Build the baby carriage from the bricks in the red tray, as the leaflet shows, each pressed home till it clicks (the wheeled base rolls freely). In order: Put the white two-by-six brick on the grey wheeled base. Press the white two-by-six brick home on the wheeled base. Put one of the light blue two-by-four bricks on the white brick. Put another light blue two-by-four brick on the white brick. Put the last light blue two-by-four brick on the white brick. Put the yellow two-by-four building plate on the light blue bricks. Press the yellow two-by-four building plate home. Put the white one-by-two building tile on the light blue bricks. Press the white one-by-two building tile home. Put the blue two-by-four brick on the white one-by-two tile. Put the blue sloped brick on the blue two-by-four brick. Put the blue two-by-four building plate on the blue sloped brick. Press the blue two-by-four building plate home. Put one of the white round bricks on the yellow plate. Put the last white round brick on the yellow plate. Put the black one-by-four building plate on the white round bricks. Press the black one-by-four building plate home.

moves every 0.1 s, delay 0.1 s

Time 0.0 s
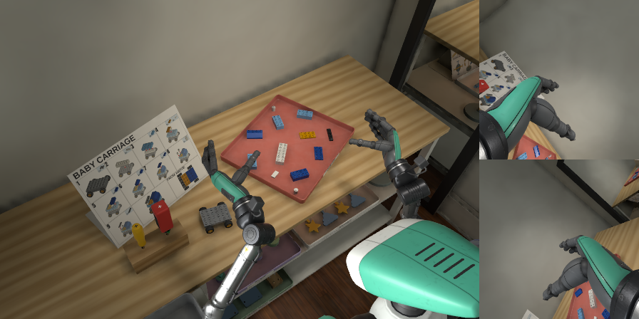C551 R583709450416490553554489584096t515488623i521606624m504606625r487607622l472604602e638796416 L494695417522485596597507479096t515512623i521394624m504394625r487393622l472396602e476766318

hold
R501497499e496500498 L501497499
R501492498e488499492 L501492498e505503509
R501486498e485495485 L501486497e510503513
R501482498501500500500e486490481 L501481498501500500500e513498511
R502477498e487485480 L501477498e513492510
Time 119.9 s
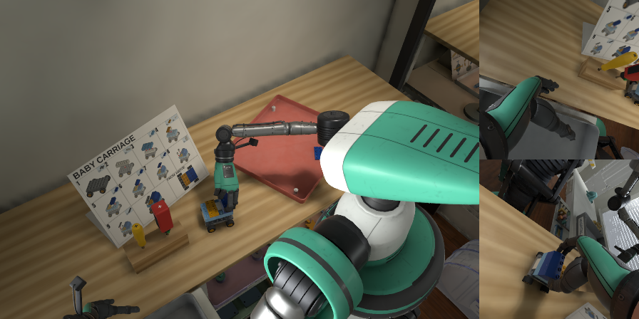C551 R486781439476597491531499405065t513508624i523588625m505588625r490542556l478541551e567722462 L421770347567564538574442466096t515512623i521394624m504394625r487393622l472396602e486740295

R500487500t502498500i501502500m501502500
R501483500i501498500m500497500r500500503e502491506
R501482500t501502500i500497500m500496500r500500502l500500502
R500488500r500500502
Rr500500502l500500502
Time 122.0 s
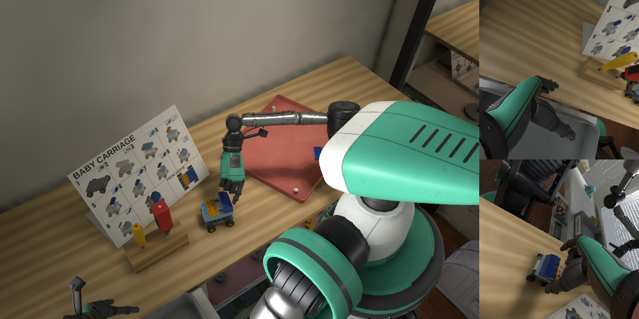C551 R492772444475597498520503402054t515501625i515595626m506544574r490540566l478539559e576719468 L420771347567563538574442466096t515512623i521394624m504394625r487393622l472396602e485740295

R543500532504527503500t500508491i500489486e568495520
R544501533501528503500t501512483i501489484e569491514
R545502533499528502500i501491489
R545503534497528502500t500504492i501496495
R545504535496528502500t499500499i500501500
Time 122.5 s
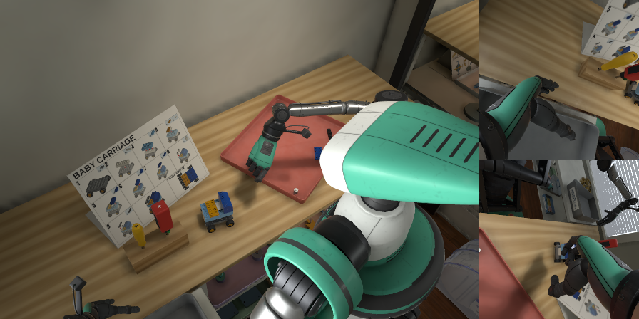C551 R516772462475595515469507405030t516515608i516577608m506544574r490540566l478539559e611716477 L421770347567563538574442466096t515512623i521394624m504394625r487393622l472396602e485740295

R545505536496528502500t500506498i501495498m500500499r500500499l501500499
R545505536497528502500t500502498i500499499m501500500r500500501l501500500
R544506535497528502500t500504499i500495498m500500499r500501500
R543508534497528502500t500499500i499502501m500500501r500500501
R543510534496528501500
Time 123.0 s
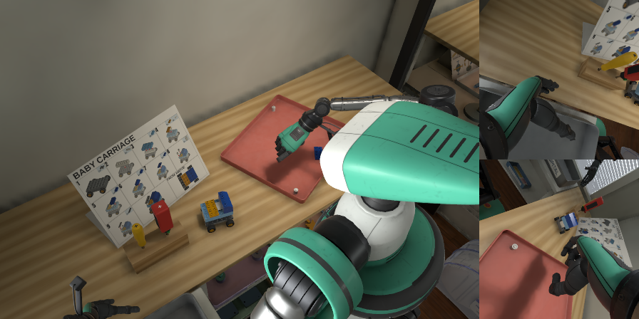C551 R540775482481596521425500434025t516519607i517573607m506544574r490540566l479539559e641706471 L421770347567564538574442466096t515512623i521394624m504394625r487393622l472396602e485740295

R542511534495528500500
R540513533493528499500i500501500
R538517533490527498500
R536520532489525497500
R532526529488522496500
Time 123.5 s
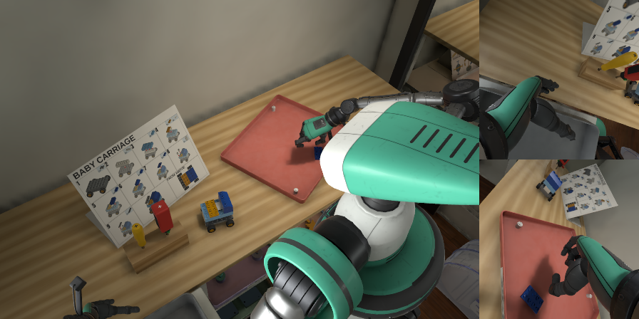C551 R563783499493599515402496481027t516518607i516576608m506544575r490540566l479539559e653696464 L421770347567564538574442466096t515512623i521394624m504394625r487393622l472396602e485740295

R528532524487519495500
R519534517491512496500
R511532511496506498500
R506527505
R503520501500500500500
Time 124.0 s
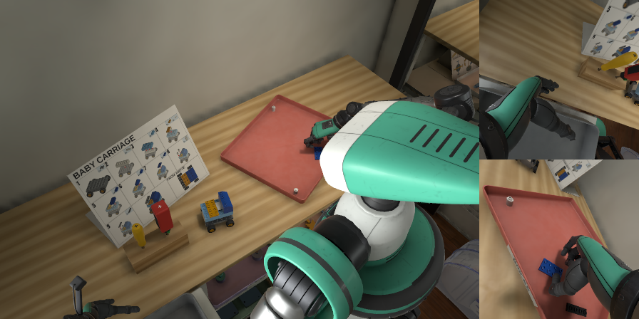C551 R575800508500600500400500505027t516518607i516576608m506544575r490540566l479539559e651702466 L421770347567564538574442466096t515512623i521394624m504394625r487393622l472396602e485740295

R501511500
hold
hold
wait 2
R500504502
R501508503500501500500
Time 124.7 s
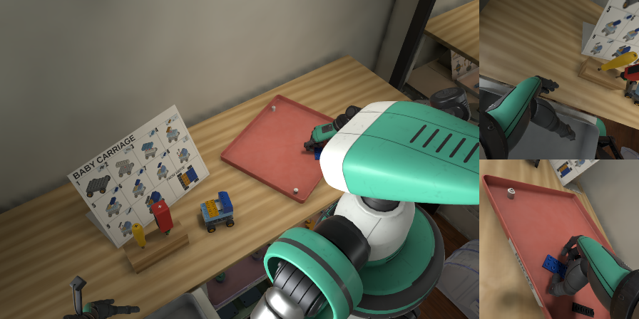C551 R575804508500600500400500505027t516518607i516576608m506544575r490540566l479539559e649705466 L421770347567564538574442466096t515512623i521394624m504394625r487393622l472396602e485740295

R501509502
R500507501e496502502
R499505500e496501502
R500503500
hold
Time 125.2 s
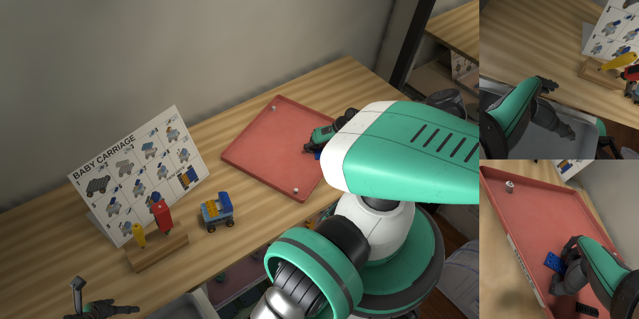C551 R575808509500600500400500506027t516518607i516576608m506544575r490540566l479539559e647707467 L421770347567564538574442466096t515512623i521394624m504394625r487393622l472396602e486740295

R500500500
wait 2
R500501500t501506499i501495500
hold
R500501500
Ri500495500
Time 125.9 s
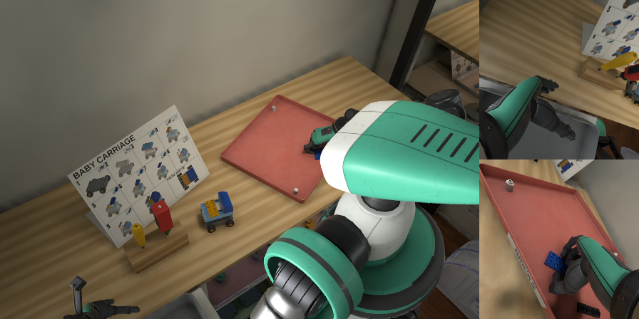C551 R575808509500600500400500506022t517522606i517572607m506544575r490540566l479539559e647707467 L421770347567564538574442466096t515512623i521394624m504394625r487393622l472396602e486740295

Ri500495500
Rt500499500
Rt500497500i500500501
Rt500502499i500498499m500500499r500500499
Rt500507499i501494498m500500497r500500497l500500498
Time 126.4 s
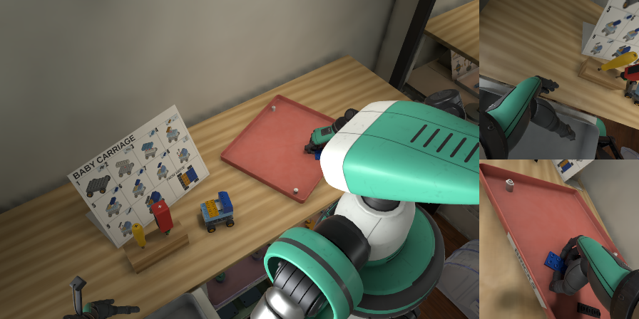C551 R575808509500600500400500506019t517522606i517568607m506544575r490540566l479539559e647707467 L421770347567564538574442466096t515512623i521394624m504394625r487393622l472396602e486740295

Rt501511497i502490496
Rt501509498m500500497r500500497l501500497
Rt501510497i502490496m500500497r500500497
Rm500500497r500500497l501501497
Rm500500497r500500497
Rm500500497r500500497l500500498
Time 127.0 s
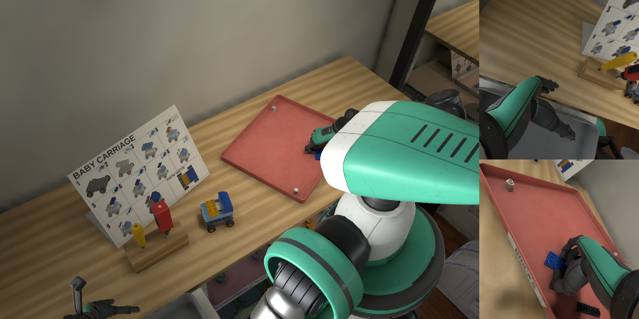C551 R575808509500600500400500506016t517525606i518567607m506544570r490540562l479539556e647707467 L421770347567564538574442466096t515512623i521394624m504394625r487393622l472396602e486740295

Rm500500497l500500498
Rm500500497r500501497l500500498
R499498500
R499496500m500500497l500501499
R500493500
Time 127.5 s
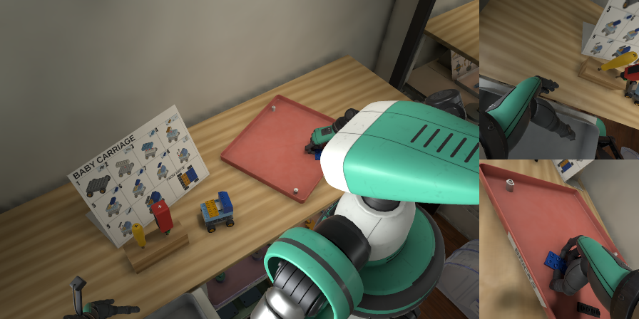C551 R575808509500600500400500506016t517525607i518567607m506544565r490541558l479540552e647707467 L421770347567564538574442466096t515512623i521394624m504394625r487393622l472396602e486740295

R500490500m500501498r499501499l500501499
R500483499
R497475497
R491467492502499501500r500502499l500501499
R483462486505499502500
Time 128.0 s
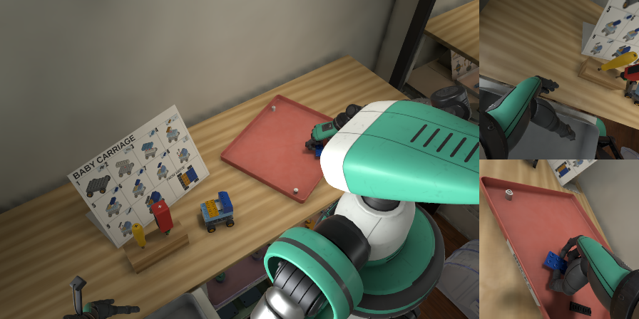C551 R575801509500600500400500506016t517525607i518567607m506545563r490541557l478541551e649703466 L421770347567564538574442466096t515512623i521394624m504394625r487393622l472396602e486740295

R473463476509497504500
R464467468512496506500
R458474464512495508500
R456481463510495509500
R454486462506494507500
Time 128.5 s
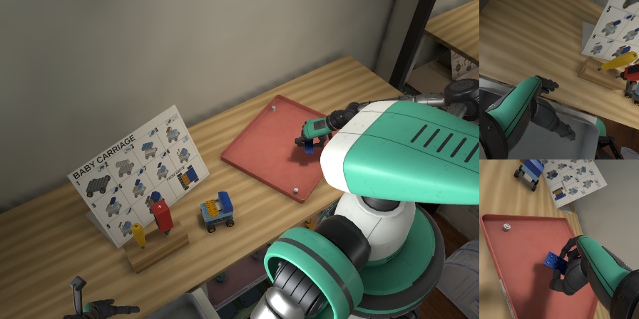C551 R558783496491598517400491499016t517525607i518567607m506545563r490543556l478542551e654695464 L421770347567564538574442466096t515512623i521394624m504394625r487393622l472396602e486740295

R452488461502494506500
R450490461500494505500
R450492461499493504500e472527513
R450494461498493503500
R450495461498494503500
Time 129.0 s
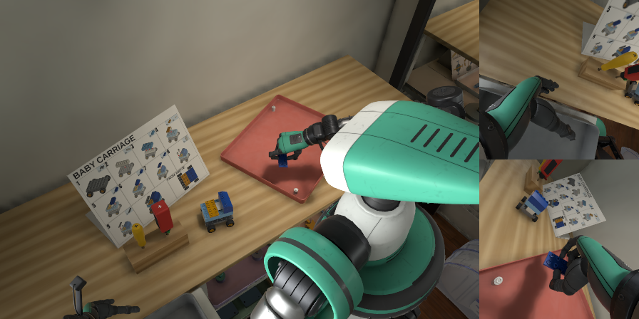C551 R532777475479596519403481487016t518525607i518567607m506545563r490543556l478542551e644706469 L421770347567564538574442466096t515512623i521394624m504394625r487393622l472396602e486740295

R450496461497494501500
R450497461495493499500
R449498462494493496500
R449500463492493492500e436517503
R454501467491494488500e435509500
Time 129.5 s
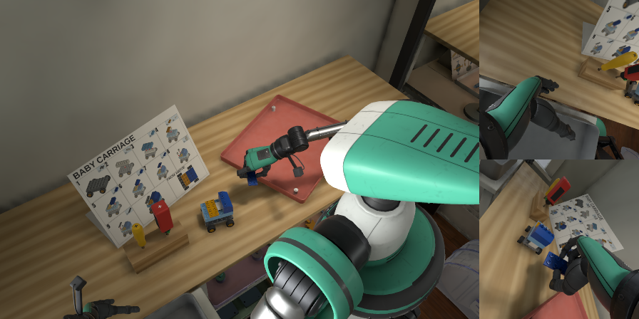C551 R504775454478597509405480477016t518525607i518567607m506545563r490543556l478542551e619722473 L421770347567564538574442466096t515512623i521394624m504394625r487393622l472396602e486740295

R460502472491495487500e439504495
R468502477493495488500
R477503482494496490500
R485505488496498493500
R490505493
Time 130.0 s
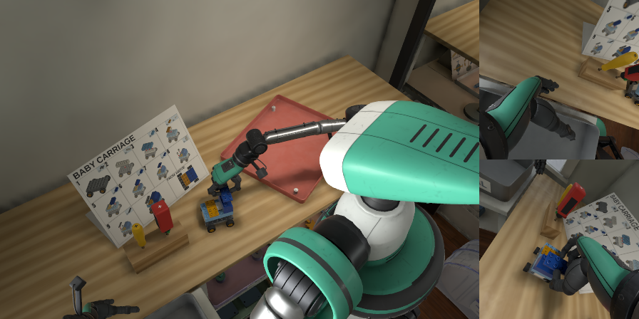C551 R485777439500600493405498469016t518525607i518567607m506545563r490543556l478542551e589725471 L420771347567564538574442466096t515512623i521394624m504394625r487393622l472396602e486740295

R495504497
R499502499500500500500
hold
hold
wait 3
R500501501499500499500
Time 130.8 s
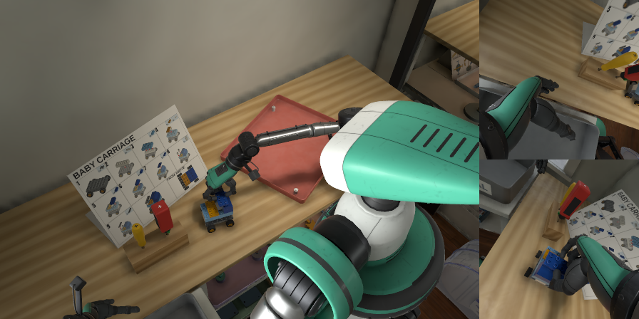C551 R482779437503600492405500468016t518525607i518567607m506545563r490543556l478542551e585725469 L421770347567564538574442466096t515512623i521394624m504394625r487393622l472396602e486740295

R499502501498500497500
R499502501499500497500
R499502501500500498500
R499503500
R500503500
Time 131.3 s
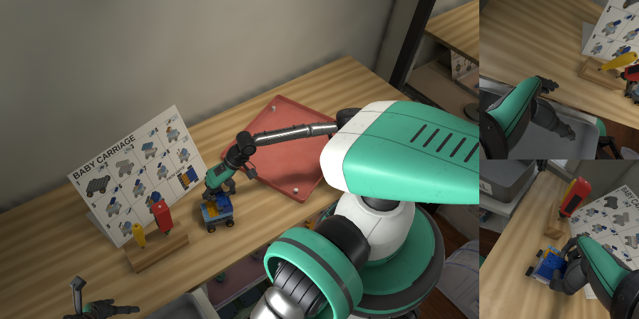C551 R482780438507599490405503468016t518525607i518567607m506545563r490543556l478542551e583725468 L421770347567564538574442466096t515512623i521394624m504394625r487393622l472396602e486740295

hold
R500501500
R500501500
R500502500i501490497
R500502500
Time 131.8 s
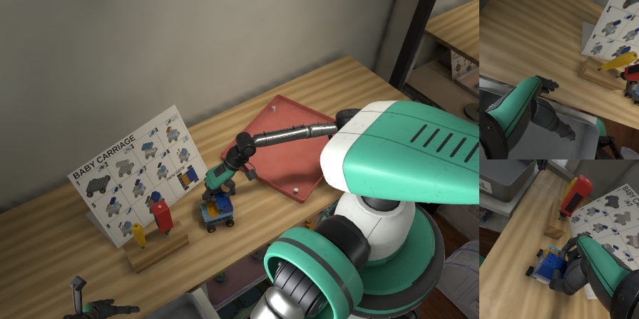C551 R482781438507599490405503468016t518525607i518567607m506545563r490543556l478542551e583726468 L421770347567564538574442466096t515512623i521394624m504394625r487393622l472396602e486740295

R500502500
hold
hold
hold
R501501500t500505498i501494498
R501500500t500500501i500499500
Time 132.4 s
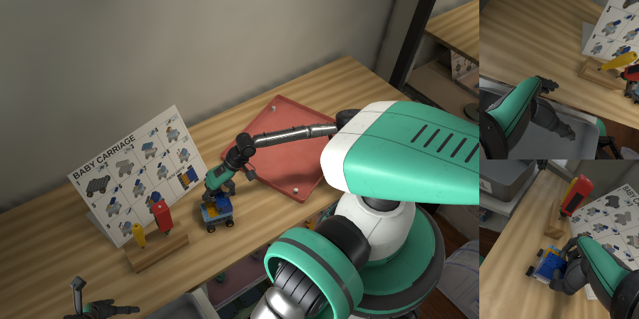C551 R482781438506599490405503468016t517526606i518567608m506545563r490543556l478542551e583726468 L421770347567564538574442466096t515512623i521394624m504394625r487393622l472396602e486740295

Rt500499500i500501500
R500498500t500498500i500502500
R499491500t500497500i500503500
R496485498502500502500t500497500i500503500
R491488495506500504500t499496500i499505500m500499504r500498504l500498503
